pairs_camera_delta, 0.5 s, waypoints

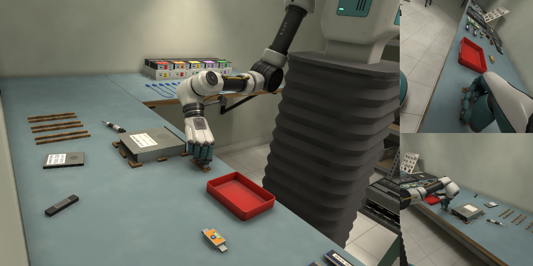R 7 91 853, -7 93 35, 34 36 -87, 0, tips 18 38 106, 19 53 108, 7 44 66, -10 40 59, -21 39 54. Base. Camera 1226, 9 -91 -40

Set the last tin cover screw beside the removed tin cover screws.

position x=+0 y=+1 z=-1 grip=+1 thumb thumb_x=+0 thumb_y=+3 thumb_z=-2 index index_x=+1 index_y=-2 index_z=-2 middle middle_x=+0 middle_y=+0 middle_z=+0 ring ring_x=+0 ring_y=+0 ring_z=+1 little little_x=+0 little_y=+0 little_z=+0 | base forward=+0 left=+0 turn_left=+0.0
